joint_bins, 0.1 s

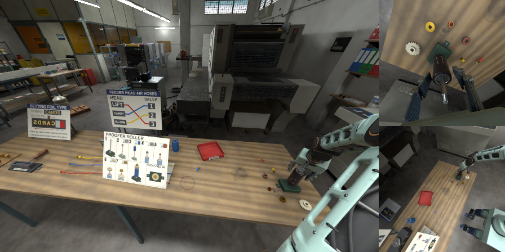R joints 51 36 14 99 -18 26 14, 493 -393 139, 27 -22 -94, 65 76 1, 66. Torso joints 435. Base. Camera 8 145 730, 82 9 -56, 11 -99 0

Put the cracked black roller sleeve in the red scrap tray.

128 128 128 128 128 128 128 49 128 128 128 128
